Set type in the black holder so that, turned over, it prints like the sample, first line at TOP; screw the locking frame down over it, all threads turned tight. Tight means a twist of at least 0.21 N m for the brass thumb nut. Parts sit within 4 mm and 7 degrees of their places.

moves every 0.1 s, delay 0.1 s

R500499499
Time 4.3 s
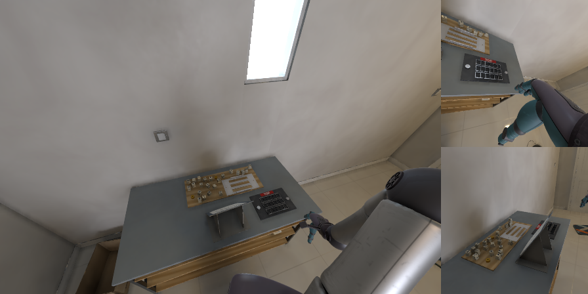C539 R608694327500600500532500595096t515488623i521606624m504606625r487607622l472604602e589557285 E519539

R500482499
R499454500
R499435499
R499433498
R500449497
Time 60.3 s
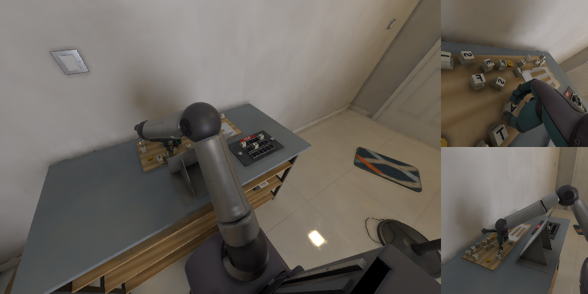C544 R433645397500600500542500591030t514524624i524569626m506569626r490541566l479539559e488553325 E469544

R501501499t500505500i500494500m500494500
Rt500504500i500494500m500494500
Rt500499500i500499500m500494500
R501498500t500503499i499498499m500498499
R501491500t501509497i499496498m500498498r500500498l500500498
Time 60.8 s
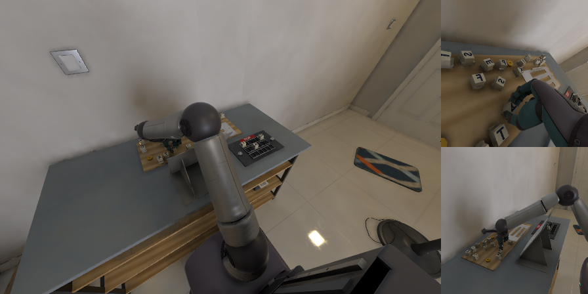C544 R433646397500600500542500591020t515527625i524562626m506562626r490541566l479539559e488553325 E469544

R501482500t501515496i499494498m500497497r500500497
R501472499l501500497
R502466499500501500500i499493498m500494498r500500497
R507467500500504500500r500500497l501500498e509493495
R514472502500508500500l500500498
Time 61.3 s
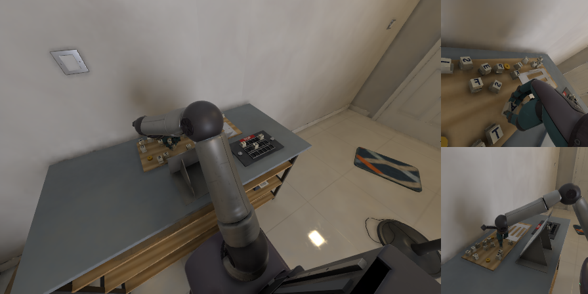C544 R433637397500600500542500591018t515530624i524562625m507563625r490540562l479539556e490550322 E469544

R529482504500517500500r500500497l500500498
R544490507500526500500
R560496508500536500500t502512497r500500497l500501498
R572498509500543500500
R580499508500547500500
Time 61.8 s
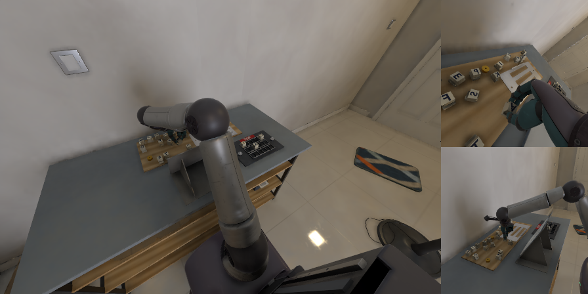C544 R449631399500600500569500572018t515530624i524562625m507562625r491540558l479540553e494548321 E469544

R583499507500549500500r499501499l500501498e513503511
R583499504500550500500e516505514
R584499503499550499500
R584500500499550499500r500501499l500501499
R585500498499549500500
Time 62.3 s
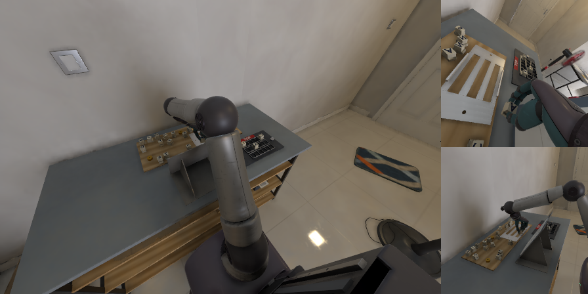C544 R483630402499600500600501509018t515530624i524562625m507562625r490541557l478541551e500549326 E469544

R585500495500549500500
R586500493500549500500r500502499
R584502491499549499500e530510517
R581504490499547500500
R572504490499541500500
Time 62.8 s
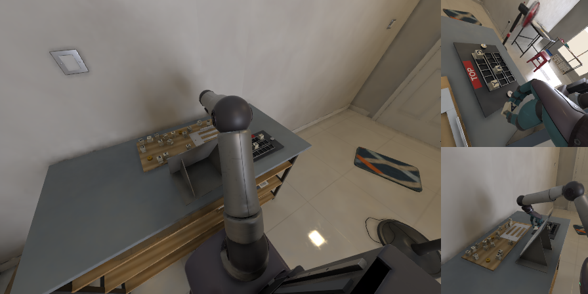C544 R518631400500600500581500441018t515530624i524562625m507562625r490543556l478542551e511552332 E469544

R560504491500533500500
R540503494500523500500
R524503496500514499500
R511505498
R504507498
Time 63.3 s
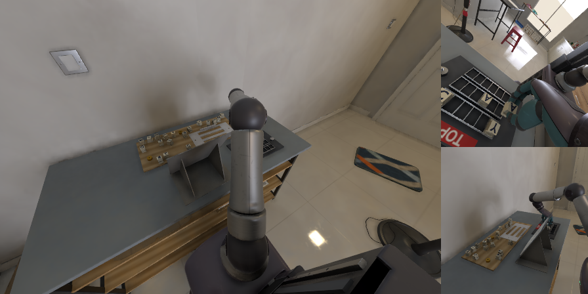C544 R538633397500600500551500414018t515530624i524562625m507562625r490543556l478542550e518556336 E469544

R501507499
R500506499
R500504499
R500503499
hold
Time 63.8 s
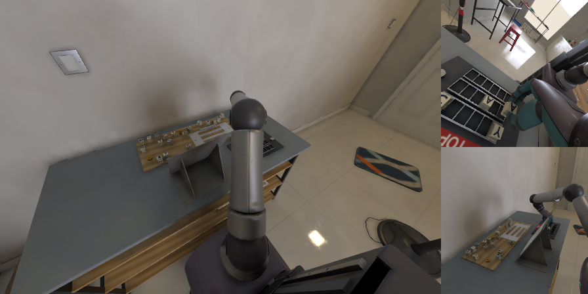C544 R539636397501600500551500414018t515530624i524562625m507562625r490543556l478542550e518556336 E469544

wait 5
R499499499
hold
hold
R500504499500501501500
R500508499499501502500
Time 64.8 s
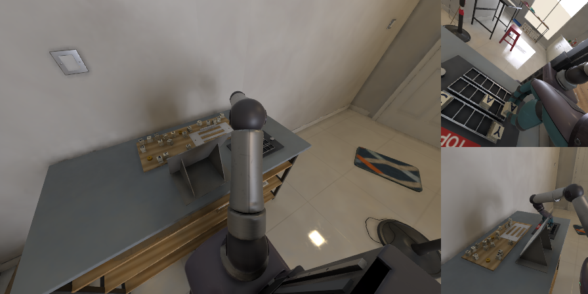C544 R538636397500600500551500414018t515530624i524562625m507562625r490543556l478542550e518556336 E469544

R500512499
R500513499
R500512498
R501510498
R500509499
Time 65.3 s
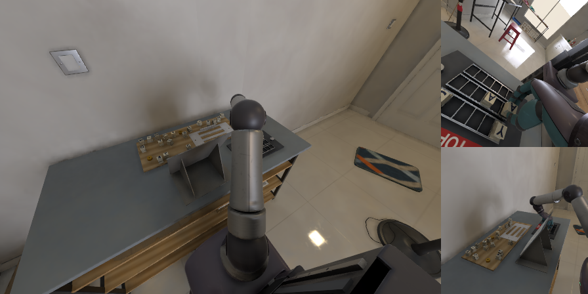C544 R538641397499600499550500413018t515530624i524562625m507562625r490543556l478542550e518558338 E469544

R500508499
R500508499
R500506499
R500504499
hold
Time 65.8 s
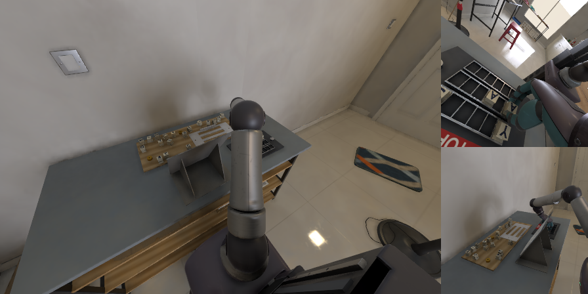C544 R538645397499600499550500413018t515530624i524562625m507562625r490543556l478542550e518559339 E469544

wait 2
Rt501509498i499495499m499496498
R501497499t500503499i500498499m500499499
R501493499t500499500i500501500m500501500
R500487499t500497500i500503500m500503500
R500476499t500497500i500504500m500503500e503494495
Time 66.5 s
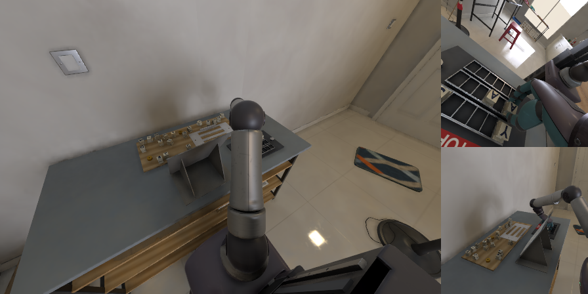C544 R538644397499600499550500413020t515528624i524563625m507563625r490543556l478542550e518558338 E469544

R499468500
R496467500500497500500t500499500i500502500m500502500r500499502l500499501
R489473502500491500500r500498506l501498505
R477483504500482500500t500501500i500501500r500498504l500498504
R466491507500473500500r500497504l501498504
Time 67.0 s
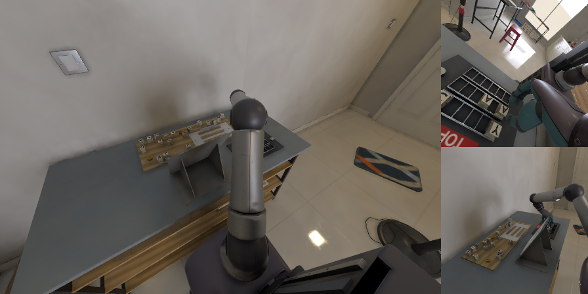C544 R536633397499600499555500416026t515526624i524567625m506567625r490542559l478540553e517555335 E469544

R453497510500463500500r500498504l500499504
R445498512500455500500
R439499513500451500500l500500503e479490485
R437499513501449500500r500500502e482490485
R437499514501449500500e485491485
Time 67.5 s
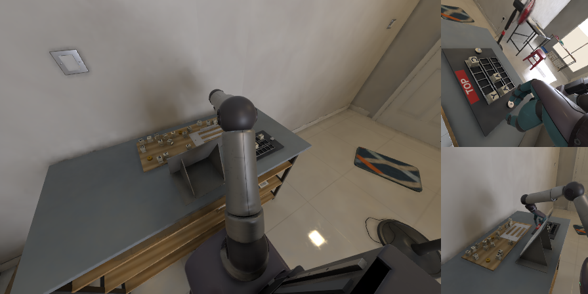C544 R516631402499600498592500460026t515527624i524567625m506567625r490539564l478539559e508551330 E469544

R437499514501449500500e486491486
R437499514501449500500r500501501e488492487
R437499514501449500500e491493488
R437500513501449500500e494494490
R437499513501449500500
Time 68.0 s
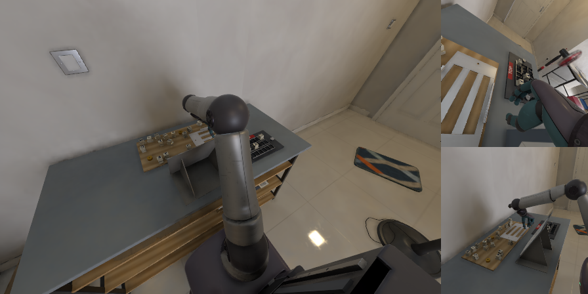C544 R489631409501600499594500533026t515527624i524567625m506567625r490540566l478539559e503548324 E469544

R437499513501449501500
R437499514500449501500
R438500514500449501500
R439500515501449501500
R439499515501449501500e509510516
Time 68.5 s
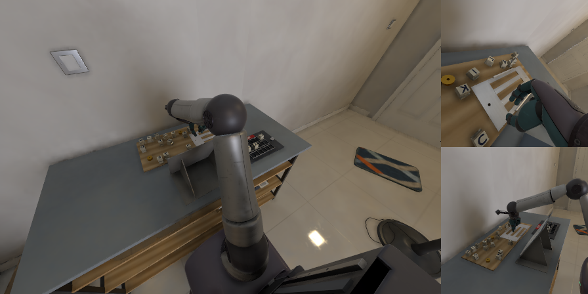C544 R463631414502600499547500588026t515527624i524567625m506567625r490540566l478539559e503548324 E469544

R439499515501449502500
R439500515500449502500
R439501515500449502500
R440502515500450501500
R443503515500452502500
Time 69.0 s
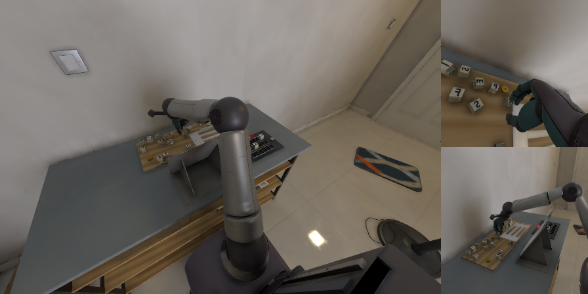C544 R436632420501600500474501596026t515527624i524567625m506567625r490540566l478539559e506557336 E469544

R450504513500458502500
R460505512500466502500
R473505508500477502500e494538525
R485504505500486501500
R494502502500493501500
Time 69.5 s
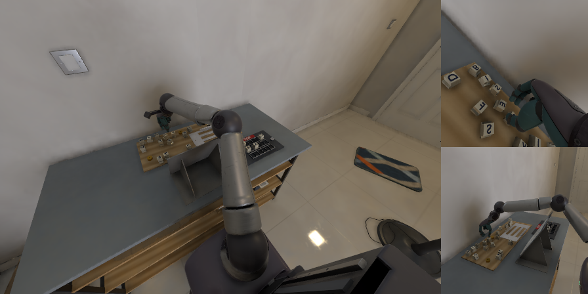C544 R417633425501600500429500570026t515527624i524567625m506567625r490540566l478539559e505574349 E469544

hold
hold
hold
hold
hold
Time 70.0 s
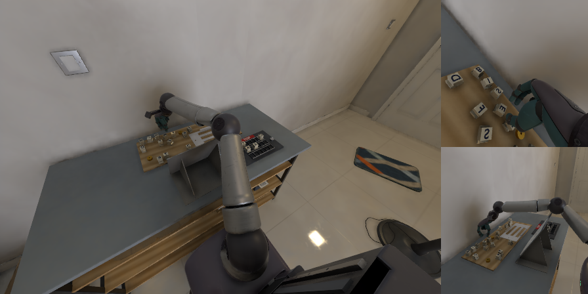C544 R416633426500600501426499567026t515527624i524567625m506567625r490540566l478539559e504576351 E469544

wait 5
R498513499499501500500t500496500i500504500m500504500
R495522499499502500500
R494532499498502499500
R494534499498502499500
R495531499
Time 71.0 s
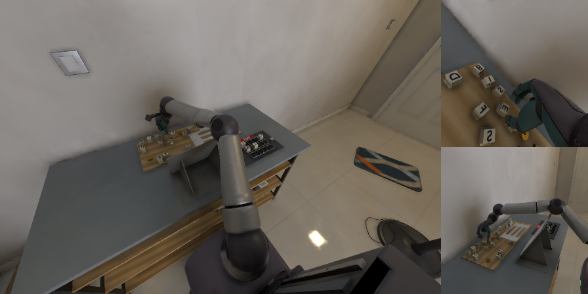C544 R415639427500600500428500569033t515523624i524571625m506571625r490540566l478539559e502578352 E469544

R500495501500500500500
hold
hold
hold
hold
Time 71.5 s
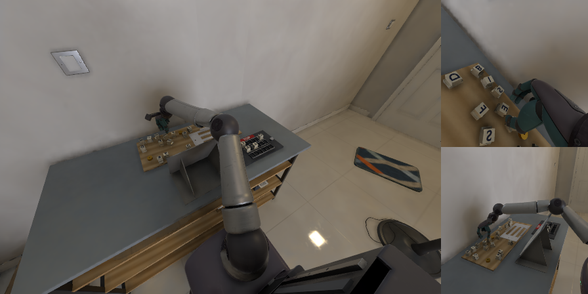C544 R415636427500600501428499569033t515523624i524571625m506571625r490540566l478539559e503576351 E469544

R500499500500500500500
R501496498
R502494497
R503495497
hold
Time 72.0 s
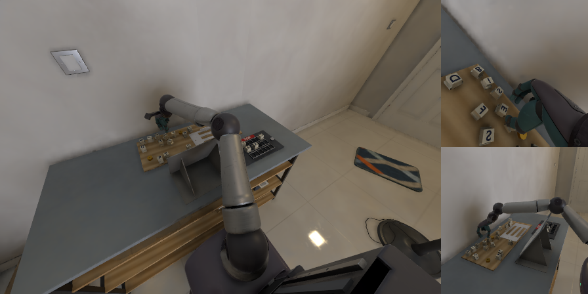C544 R416634426500600501428499569033t515523624i524571625m506571625r490540566l478539559e504574350 E469544

hold
hold
hold
R501497499
R501493500e499495500
R501486500e499488500
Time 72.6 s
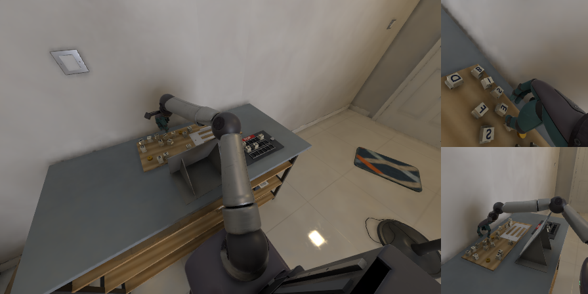C544 R416634425500600501428499569033t515523624i524571625m506571625r490540566l478539559e505574349 E469544

R501478499e499480500
R501471499e499476500
R501470499e499475500
R501471500e499475501
R500472499e499474501
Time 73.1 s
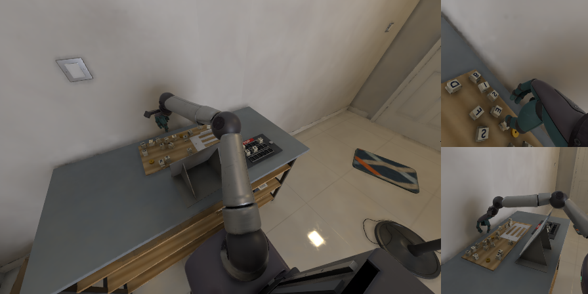C544 R416632425500600501428499569033t515523624i524571625m506571625r490540566l478539559e505573349 E469544

R500472499e499473501
R501471499e499473501
R501472499e499474500
R501474499e499475501
R501474499e499475501
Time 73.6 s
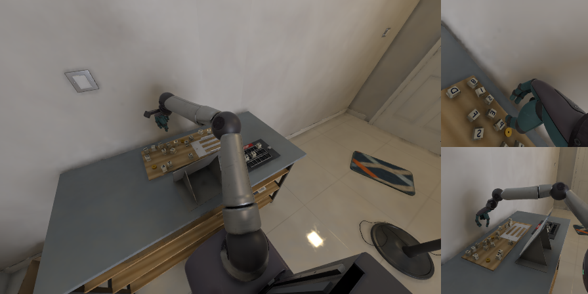C544 R416632425500600501428499569033t515523624i524571625m506571625r490540566l478539559e505573349 E469544

R501474499e499475501
R501473500e499475501
R501472500e499475501
R501475500e499475501
R501481499e499478502
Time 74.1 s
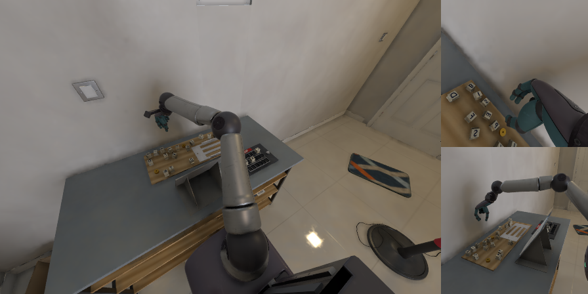C544 R416632425500600501428499569033t515523624i524571625m506571625r490540566l478539559e505573349 E469544

R501489499e499486502
hold
hold
hold
R499498499t500501500i500498500m500498500
R498498499500501500500t500505500
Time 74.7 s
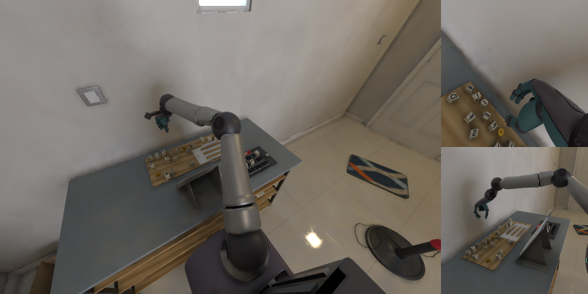C544 R416634425500600501428499569033t515523624i524571625m506571625r490540566l478539559e505574349 E469544

R495498499500502500500t500501500i499500500m500499500
R493499499500503500500i500499500
R490499498500504500500
R488499498500505500500
R487499499500506500500
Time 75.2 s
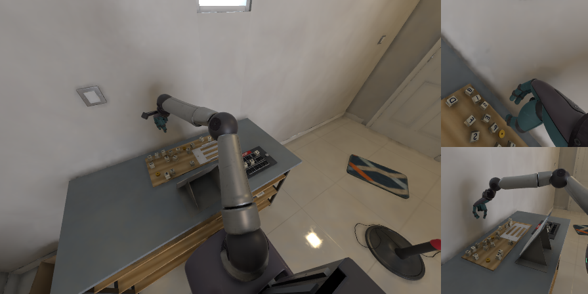C544 R413634425500600501431500572030t515524624i524569625m506570625r490540566l478539559e501574348 E469544

R486500499500506500500
R486510499500506500500
R486522499500506500500
R487542499500506500500
R487559499500506500500
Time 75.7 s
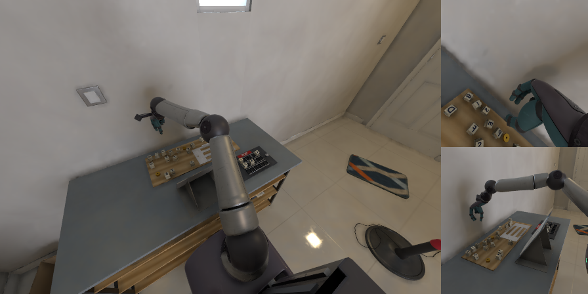C544 R407640425500600500438500578030t515524624i524569625m506570625r490540566l478539559e494577348 E469544

R489571499500505500500e482529509
R491573499
R494561499500502501500
R497545499
R499525499
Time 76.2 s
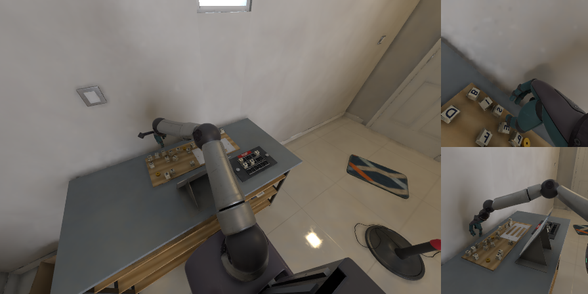C544 R403668425500600500442500581030t515524624i524569625m506570625r490540566l478539559e488588351 E469544

R500511499501501500500
hold
hold
R501499499500500500500
hold
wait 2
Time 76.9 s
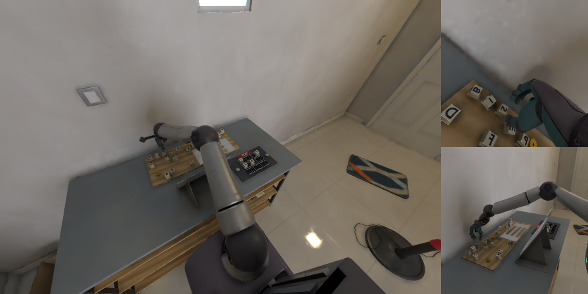C544 R403671425500600500442500582030t515524624i524569625m506570625r490540566l478539559e486589351 E469544

R500508501t500499500i500502500m500502500
R498518501
R497526501m500501500
R497528501500501500500
R499522500
R500515499
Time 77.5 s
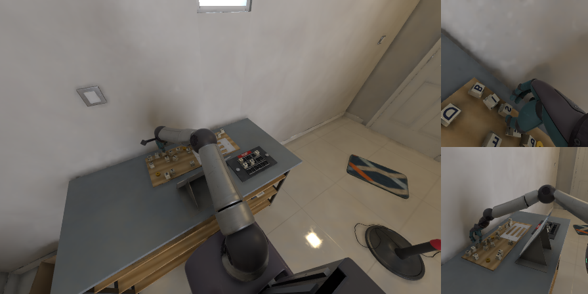C544 R402679425500600500443500582033t515523624i524571625m506571625r490540566l478539559e483595352 E469544

R500507500
hold
hold
R501499499
hold
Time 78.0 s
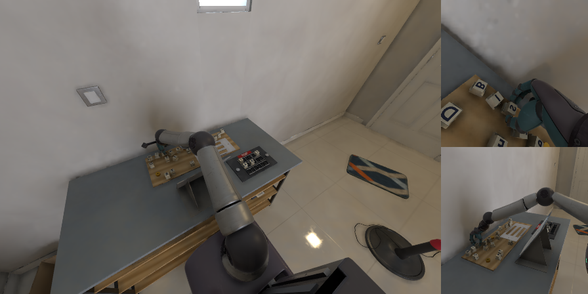C544 R401682425500600500443500582033t515523624i524571625m506571625r490540566l478539559e483596352 E469544

hold
Rt500505500i500495500m500495500
R502500499
R501501499i500495500m500495500
Rt500504500i500495500m500495500
R501500500i500495500m500495500
R501497500t500499500i500497500m500499500
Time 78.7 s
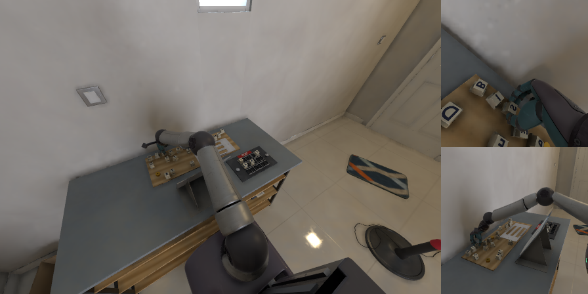C544 R401682425500600500443500582022t515528624i524565626m506565626r490540566l478539559e483596352 E469544

R501491499t501504499i499498499m500498499
R501482499t501510497i499497498m500497498r500500497l501500498
R501472499t502515496i499496498m500495497
R502466499t501513497i499495499r500500497l501501497e508487499
R507466499500502501500i499494499m499494498r500500497e510483499
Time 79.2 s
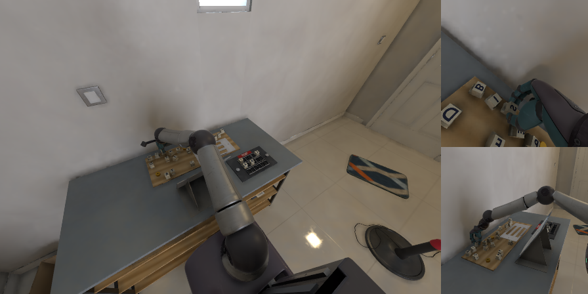C544 R401677425500600500443500582020t515529624i524564625m507564625r490540564l479539557e484592351 E469544

R515472498500504500500r500500497l500500498
R529481497500509500500i499493498r500500497l500500498
R544489496500514500500r500500497l500500498
R561495495500520500500
R572497494500523500500r500501497l500501498
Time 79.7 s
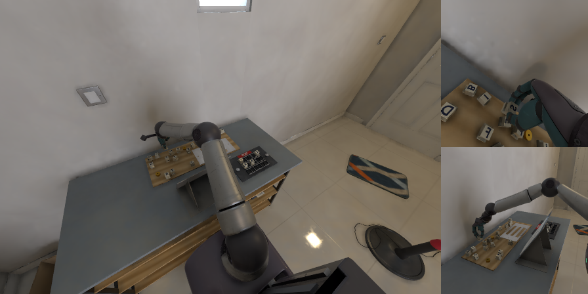C544 R411668424500600500453500588020t515529624i523564625m506564625r491540559l479540554e491579348 E469544

R580499493500526500500
R582499493500527500500e514462477
R582499493499527500500m500495498r499501499l500501499
R582499493499527500500
R582500493499527500500
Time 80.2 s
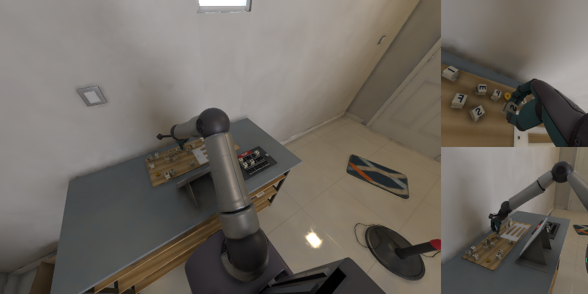C544 R444667422499600500488499599020t515529624i523564625m506564625r490541557l478541552e496562338 E469544

R582500493500527499500r500501499l500500499
R581499493500527499500
R581499493500526499500e511486489
R581499493500527499500e514489492
R582500493500527499500
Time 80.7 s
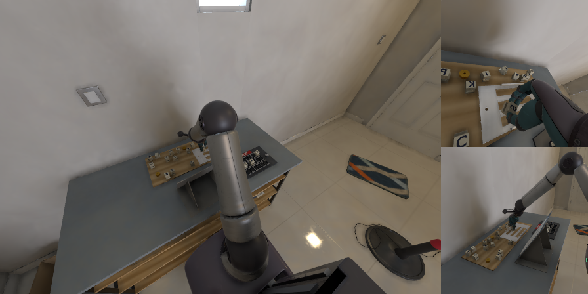C544 R478667419499600501527500596020t515529624i523564625m506564625r490542556l478542551e500554332 E469544

R581499493500527500500
R581500492499526500500
R582500492499526500500
R581501492500527500500
R579502493500526500500e519502507
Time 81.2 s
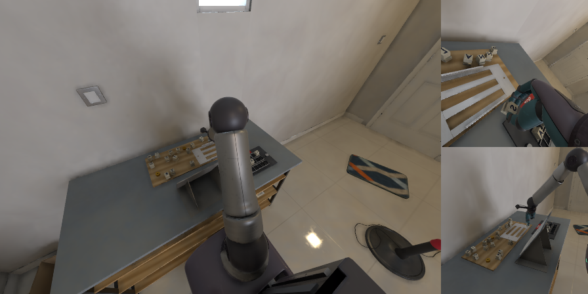C544 R512667416499600500561500579020t515529624i523564625m506564625r490542556l478542551e507552331 E469544

R576503493500525499500e520505509
R568504494500522499500
R556504495500518499500
R538503496500513500500t500512496i500494498r500501500
R523503497500508500500
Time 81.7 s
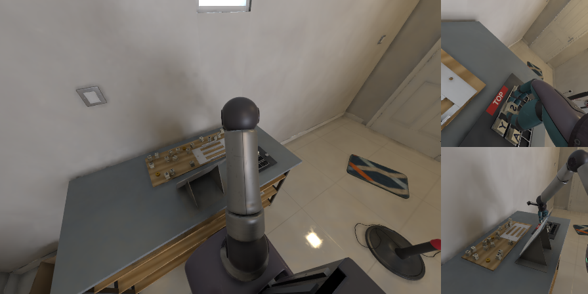C544 R541669414500600500584500555020t515529624i523564625m506564625r490542556l478542551e514555335 E469544

R510504498
R504506499
R501507499
R500506499
R500504499
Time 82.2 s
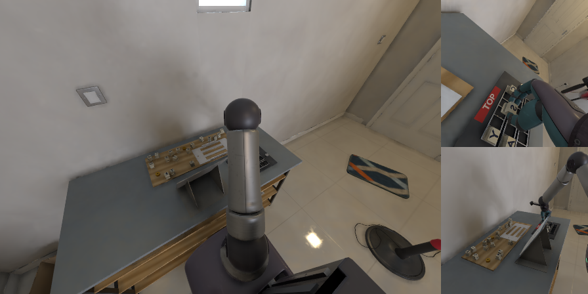C544 R545672414500600500586500551020t514529624i524563625m506564625r490543556l478542551e514556336 E469544

R500502499
R500501499
hold
hold
hold
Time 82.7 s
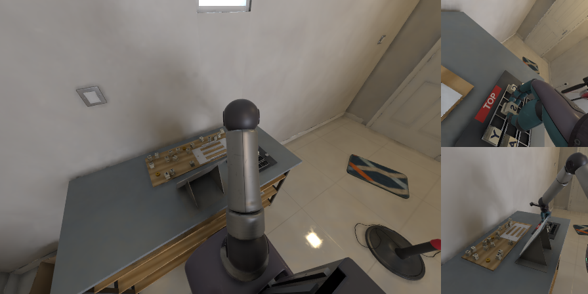C544 R545673414500600500586500551020t514529624i524563625m506564625r490543556l478542551e514557337 E469544

R499504500499502499500
R498508501498503497500
R498512501498504497500
R498513501t502512497
R500512500
R500511499
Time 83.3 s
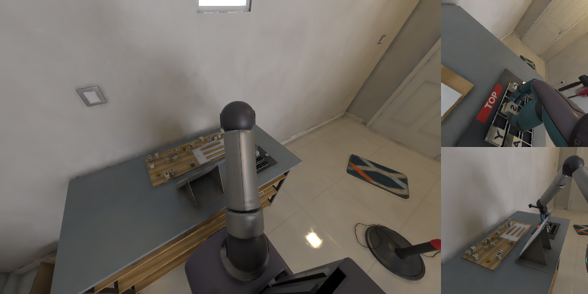C544 R544677414503600498588499547020t514529624i524563625m506564625r490543556l478542551e511561340 E469544

R500510499
R500508499
R500508499
R500507499
hold
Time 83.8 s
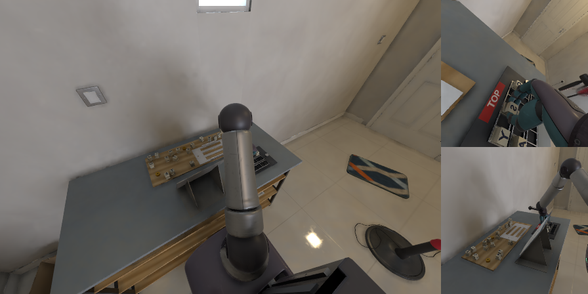C544 R544681414503600498588499547020t514529624i524563625m506564625r490543556l478542551e510563342 E469544

hold
R500500499
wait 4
R500500500
hold
Rt503512497
hold
hold
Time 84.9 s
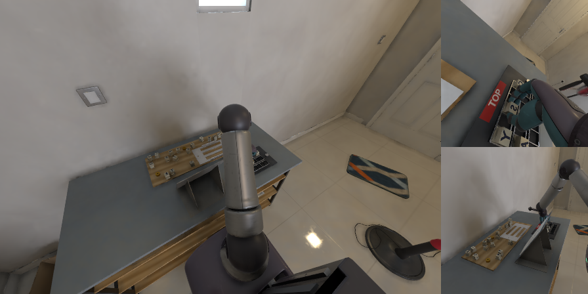C544 R544682414503600498588499547020t514529624i524563625m506564625r490543556l478542551e510564343 E469544

R499499500t502506499i499497499m500497499
R499498500t499500500i500500501m500499500
R499493500t500498500i500502500m500502500
R500487499t500497500i500504500m500504500
R501476499e508486489
R501468499m500503500e510482485
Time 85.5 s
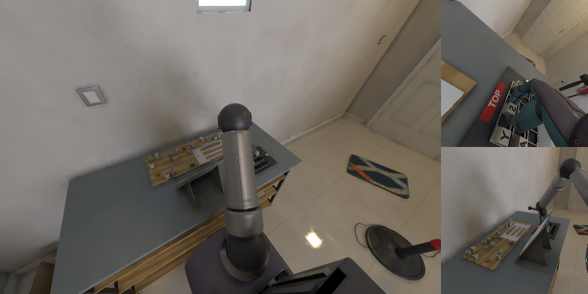C544 R544678414503600498588498547026t514526624i524567625m506567625r490543556l478542551e511561341 E469544

R497467503500497500500t501499500i500502500r500498503l500499504
R490472508500492500500r500497504l500499503
R480482518500483500500r500499505l501498506
R469491528500474500500r500499503l500500503
R458496539500465501500l500500503
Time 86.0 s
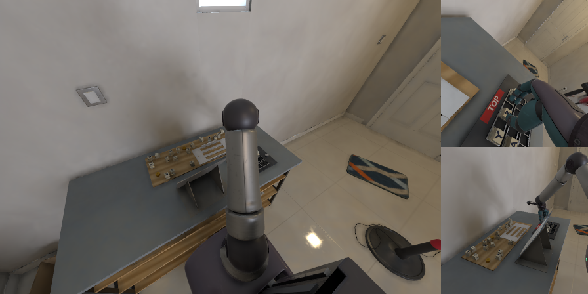C544 R538668420503600498579499561029t514525624i524569625m506569625r490541561l478540556e513557337 E469544

R449498547500458501500r500500502l500500502
R445499551501454501500r500500502e526517515
R443500553501452501500r500500502e537525520
R443500554501451502500t500499500r500500502l501500501e547536525
R443500554501451502500r500500502e550549530
